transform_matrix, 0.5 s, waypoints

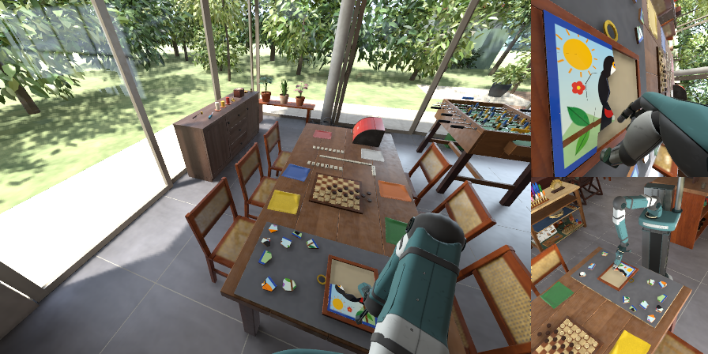R 412 -232 813, -7 -54 -84, 96 20 -21, 36, tips 15 12 124, 15 82 125, 6 44 74. Base. Camera 27 182 1744, 79 9 -61, 11 -99 0
matrix: -0.280 0.957 -0.071 0.412 0.820 0.200 -0.537 -0.232 -0.500 -0.209 -0.841 0.813; gripper: 0.036; thumb: 0.015 0.012 0.124; index: 0.015 0.082 0.125; middle: 0.006 0.044 0.074
base: 0.000 0.000 0.000

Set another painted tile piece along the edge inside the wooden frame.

matrix: -0.048 0.999 0.018 0.484 0.941 0.052 -0.334 -0.168 -0.335 0.001 -0.942 0.831; gripper: 0.025; thumb: 0.015 0.018 0.124; index: 0.015 0.076 0.126
